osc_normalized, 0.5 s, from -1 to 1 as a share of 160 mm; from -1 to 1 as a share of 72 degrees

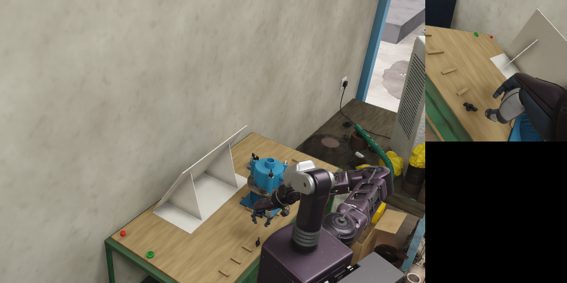R 419 -241 102, -1 0 -100, 86 51 -1, 15, tips 12 20 105, 13 58 106, 5 36 62, -9 34 56, -19 33 49. Base. Camera -433 675 1238, 66 -52 -54, -60 -80 5

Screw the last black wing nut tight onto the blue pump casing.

[-0.065, 0.085, -0.170, -0.001, -0.002, 0.093, 0.64, 0.000, 0.000, 0.000, 0.000, 0.000, 0.000, 0.000, 0.000, 0.000, 0.000, 0.000, 0.000, 0.000, 0.000, 0.000, 0.000, 0.000, 0.000]
